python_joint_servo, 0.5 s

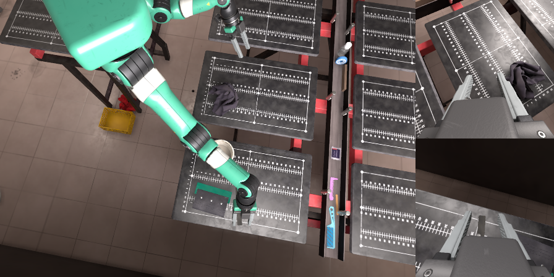R joints 73 40 50 154 68 -127, 70 -748 104, -27 -47 -84, -86 50 0, 50. L joints -27 43 65 -157 83 144, 458 -143 197, 18 -53 -83, -91 -40 6, 46. Torso joints 408. Base. Camera -5 -611 1117, 13 22 -97, 86 -51 0
right.servo_j([1.266, 0.697, 0.867, 2.694, 1.186, -2.220])
right.gripper.move(0.050)
left.servo_j([-0.475, 0.758, 1.128, -2.735, 1.443, 2.519])
left.gripper.move(0.046)
torso.move(0.408)
base.move(0.000, 0.000, 0.000)

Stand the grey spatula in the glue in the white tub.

right.servo_j([1.267, 0.695, 0.879, 2.696, 1.195, -2.226])
left.servo_j([-0.476, 0.759, 1.132, -2.735, 1.448, 2.521])
torso.move(0.357)
